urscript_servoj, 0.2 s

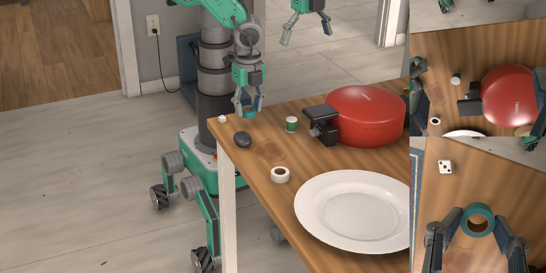R joints 120 9 34 103 -60 -40 66, 471 -137 49, -1 0 -100, 2 100 0, 41. L joints 142 -10 32 95 -16 -49 42, 472 36 208, 0 0 -100, 0 100 0, 116. Torso joints 260. Camera 1589 -755 750, -78 34 -52, 43 90 -5
servoj([2.0879, 0.1554, 0.5966, 1.8058, -1.0490, -0.6955, 1.1460]) # right
rq_move(165) # right
servoj([2.4862, -0.1704, 0.5502, 1.6644, -0.2788, -0.8486, 0.7258]) # left
rq_move(0) # left
set_torso([0.260])

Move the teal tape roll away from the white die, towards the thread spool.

servoj([2.0562, 0.1058, 0.6199, 1.7603, -1.0408, -0.6995, 1.1695]) # right
rq_move(193) # right
servoj([2.4855, -0.1721, 0.5508, 1.6635, -0.2784, -0.8482, 0.7268]) # left
